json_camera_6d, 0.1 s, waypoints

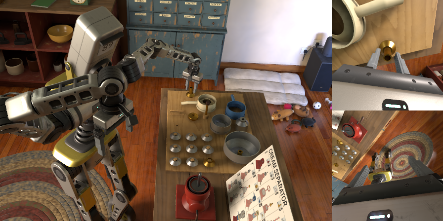R -146 83 969, -4 75 66, -57 52 -63, 110. L 150 -128 1983, -5 75 66, -87 -36 35, 41. Base. Camera 2036, 4 -75 -66
{"right": {"position": [-0.146, 0.083, 0.969], "rotation": [0.818, 0.402, -0.412, -0.575, 0.522, -0.630], "gripper": 0.110}, "left": {"position": [0.150, -0.128, 1.983], "rotation": [-0.497, 0.554, -0.668, -0.867, -0.357, 0.349], "gripper": 0.041}, "base": [0.000, 0.000, 0.000]}

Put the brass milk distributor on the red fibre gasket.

{"right": {"position": [-0.147, 0.084, 0.969], "rotation": [0.818, 0.402, -0.412, -0.575, 0.522, -0.630], "gripper": 0.110}, "left": {"position": [0.150, -0.127, 1.984], "rotation": [-0.504, 0.551, -0.665, -0.863, -0.355, 0.360], "gripper": 0.041}, "base": [0.000, 0.000, 0.000]}
